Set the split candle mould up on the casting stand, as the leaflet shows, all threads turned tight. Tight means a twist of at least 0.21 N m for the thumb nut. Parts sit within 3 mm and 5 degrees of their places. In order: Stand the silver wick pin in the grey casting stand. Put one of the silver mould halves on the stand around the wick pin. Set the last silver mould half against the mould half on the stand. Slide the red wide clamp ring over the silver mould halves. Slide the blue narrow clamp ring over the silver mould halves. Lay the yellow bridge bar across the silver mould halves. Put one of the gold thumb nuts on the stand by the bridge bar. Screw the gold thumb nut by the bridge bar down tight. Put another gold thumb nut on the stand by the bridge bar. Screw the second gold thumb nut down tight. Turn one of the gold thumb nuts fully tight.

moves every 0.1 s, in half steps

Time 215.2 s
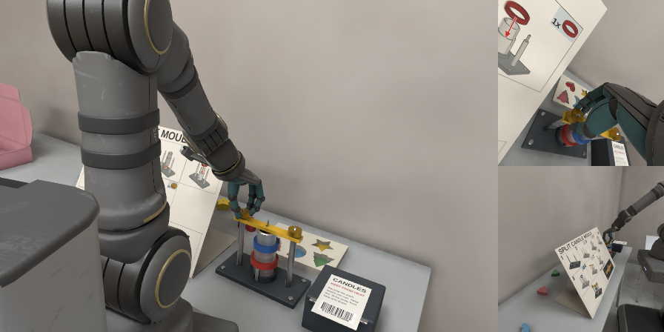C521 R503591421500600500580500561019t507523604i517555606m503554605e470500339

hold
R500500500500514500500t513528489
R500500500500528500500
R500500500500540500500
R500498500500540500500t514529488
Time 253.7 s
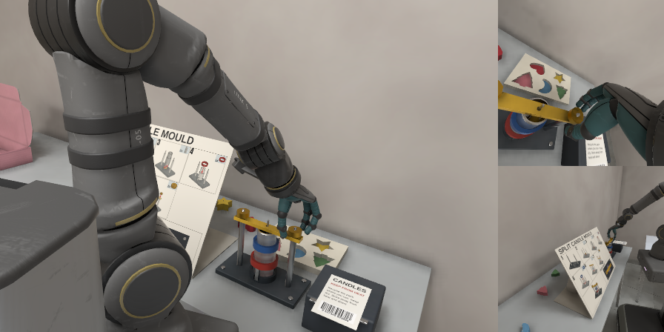C521 R529591405500600500586500550038t512513605i518563605m503564605e466500339

hold
hold
R501498502
hold
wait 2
R501500502500492500500
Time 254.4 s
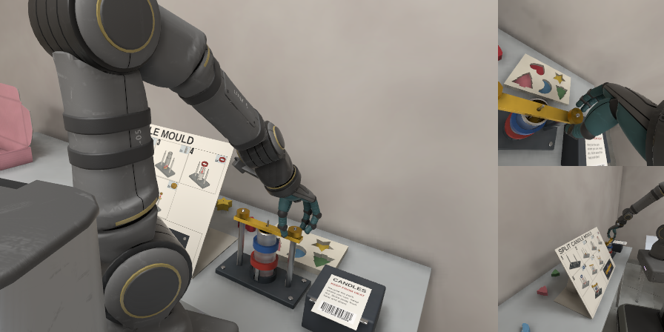C521 R529590405500600500586500551036t513515605i518563605m503564605e466500339

R501502502500486500500
R501502502500480500500
R502502499500482500500
R503500500
R503500500500494500500
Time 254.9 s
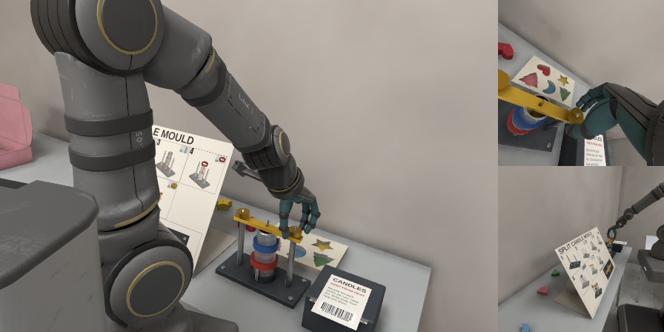C521 R529591405500600500580500560036t513515605i518563605m503564605e467500338

hold
hold
hold
Rt500503500i500497500m500497500
Rt500505500i500495500m500495500
Rm500495500
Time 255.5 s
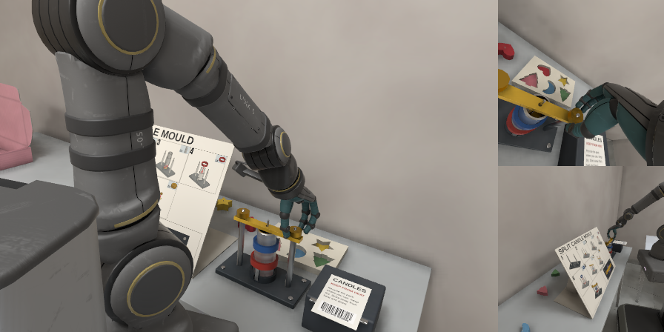C521 R529591405500600500580500561030t513518605i518560605m503561605e467500338

Rt500505500i500495500m500495500
Rt500505500i500495500m500495500
Rt500500499i500495500m500495500
Rt500499500i500501500m500495500
Ri500501500m500497500
R500500500t501513498i499492498m500497499
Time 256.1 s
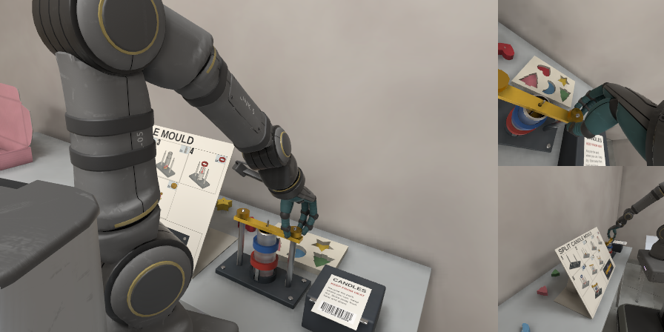C521 R529591405500600500580500561025t513519605i518557606m503554606e467500338

Rt502522494i499486496m500494497
Rt501515496i500490497m500496497
Rt501516495i500489496m500495497
Rt502519494i499487496m501493497
Rt502520494i499486496
Rt502521493
Ri499485495
R501498502500502500500t502522492
R500498500500514500500t502523492m500492497
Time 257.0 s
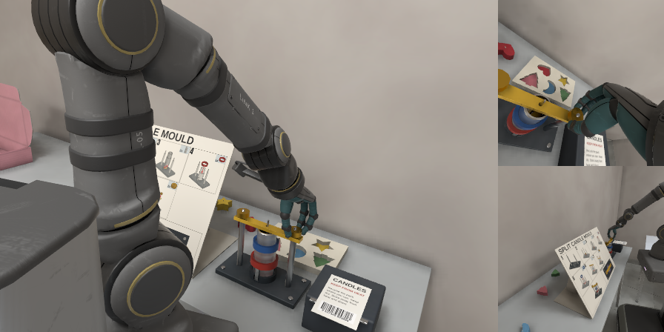C521 R529591405500600500580500560020t513522604i518555605m504554605e467500338

R500498500500526500500i499484494
R500500500500536500500t503524492
R500500500500538500500t504524491
R500500500500528500500t506527489i497482493m501490496
R502498499t507528489i497482493m501489496
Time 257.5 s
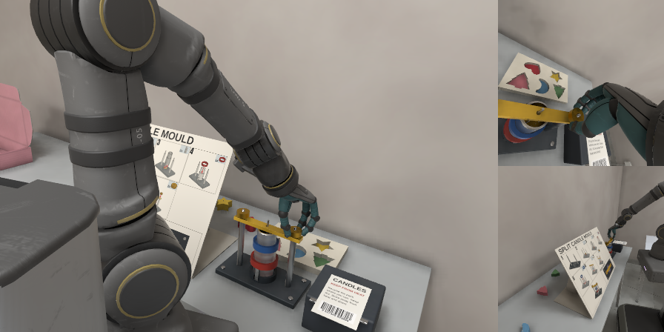C521 R528591405500600500591500542020t509523604i519555605m503555605e466500340

hold
Rt509528489
hold
R500500500500502500500
R500500500500514500500
R502498499500528500500
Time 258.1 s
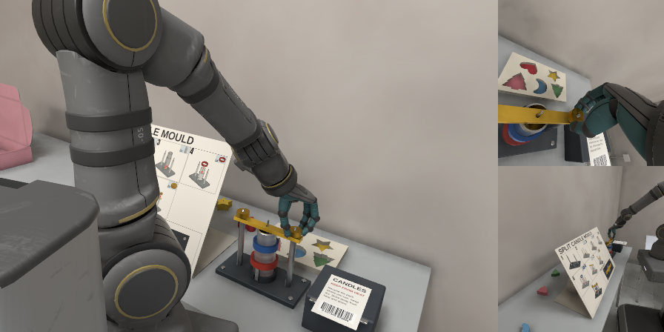C521 R529591405500600500593500536020t509523604i518555605m504555605e466500341

R502498499500538500500t510528488
R502498499500538500500
R500498500500528500500t512528488m499489495
hold
hold
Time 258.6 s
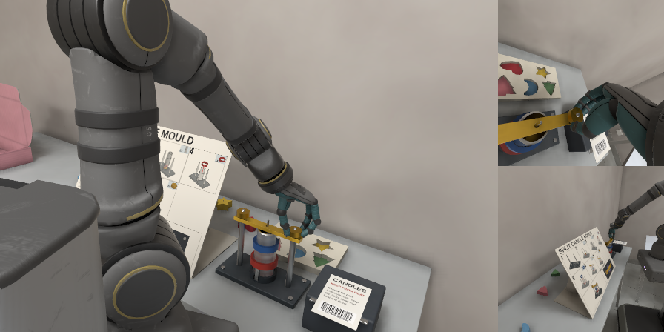C521 R529591405501600500599499517019t508523604i518555605m503554605e468500343

Rt514528488m501491496
hold
R501498502500504500500
R501498502500514500500
R500500503500528500500t515528488i498481492
R500500503500538500500
R500500503500540500500
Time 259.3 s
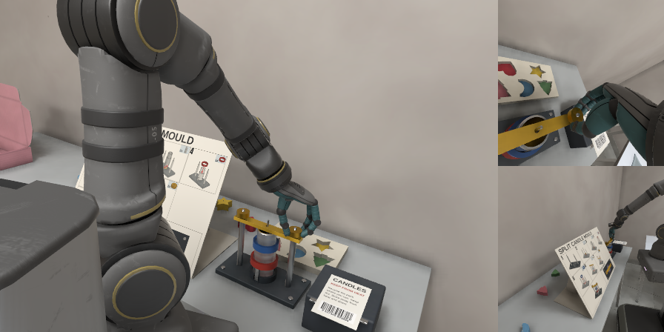C521 R529591405501600500600499505019t508523604i517555605m504554605e470500344

R501498502500530500500t517529488
hold
Rm500493498
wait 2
Rt509515496i501490497m500498499
Rt499500500i500499500m500501500
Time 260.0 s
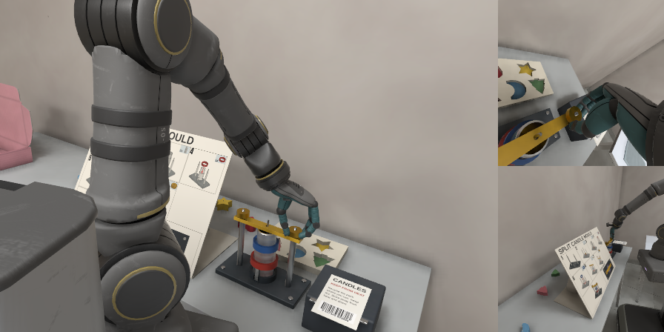C521 R529591404501600500600499492018t510523604i516555605m503551604e473500346

Rt500499500i500501500
Rt501499500i499502500m500502500
Rt503499500i499502500
Rt502498500i500502500m500502499
R500500503t503493500i501507500m501508500
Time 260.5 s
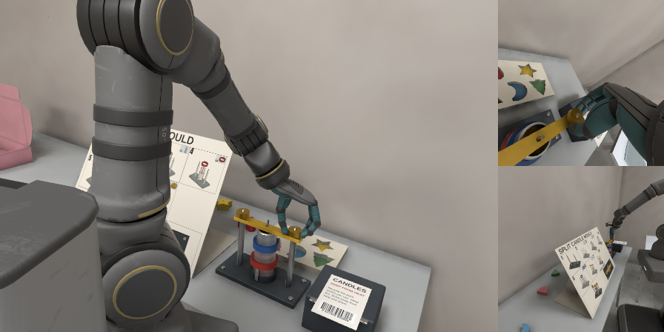C521 R529590405501600500600499492025t509520604i515558605m503555605e473500346

Rt503493500m501510500
Rt503496500i502504500
Rm500503500
Rt501501500i501499500
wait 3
R500500500500492500500
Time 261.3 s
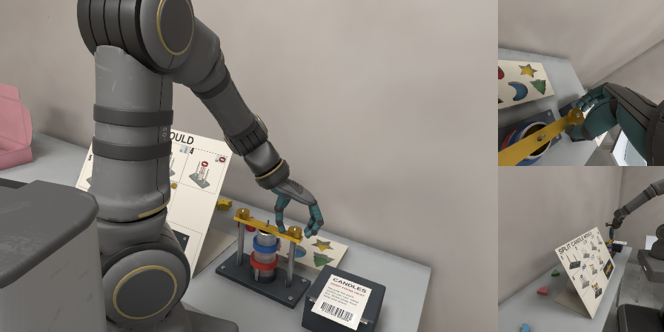C521 R529590405501600500600499492036t513515604i517563605m504564605e473500346

R500500500498484501500
R502498499498474501500
R503498500498468501500
R501500502500462500500
R501500502500460500500
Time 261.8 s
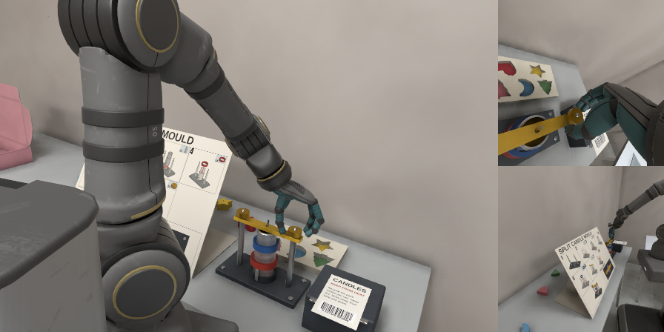C521 R529590405500600500599500510036t513515604i517563605m504564605e469500344

R501500502501458502500
R503498500501458502500
R502500499498460501500
R503500500500462500500
R501500502498468501500
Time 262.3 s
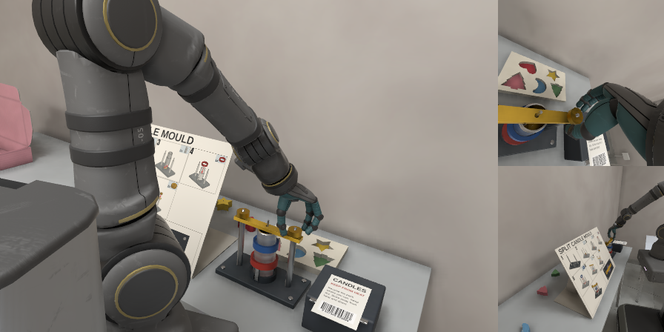C521 R529590405500600499592500540036t513515604i517563605m504564605e466500340

R501500502500476500500
hold
R503500500500494500500
hold
hold
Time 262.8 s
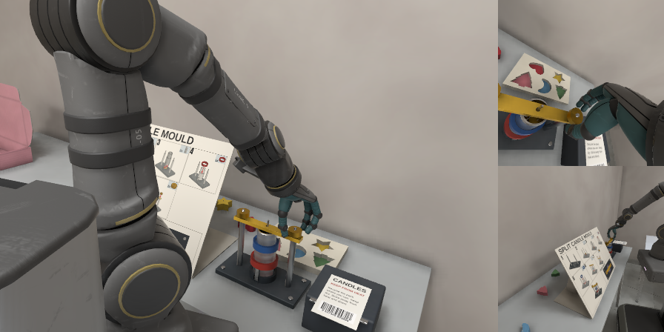C521 R529590405500600499587500550036t513515604i517563605m504564605e466500339

hold
Rt500502500i500497500m500498500
Rt500505500i500495500m500496500
hold
Rt500504500i500495500m500496500
Rt500504500i500495500m500496500
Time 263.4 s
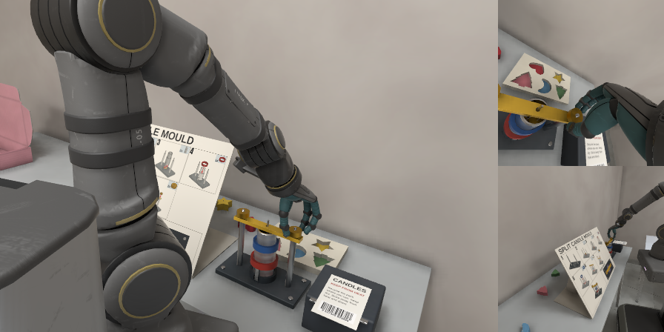C521 R529590405500600499587501550028t513519604i517558605m504560605e466500339

Ri500495500m500496500
Rt500499500i501500500m500496500
R500500500t500498500m500496501
Rm500496501
Rm500498500
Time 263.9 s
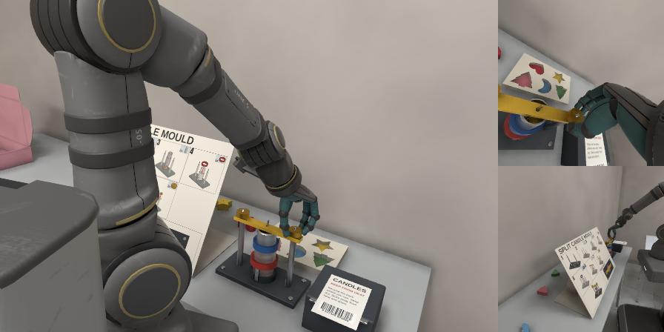C521 R529590405500600499587500550025t513518604i518558606m504555606e466500339

Rt501513497i499491498m500497498
Rt502525492i499483494m500493496
Rt503533487i499478491m500490495
Rt502524492i499483494m500492497
Rt502521493i498486495m500493497
hold
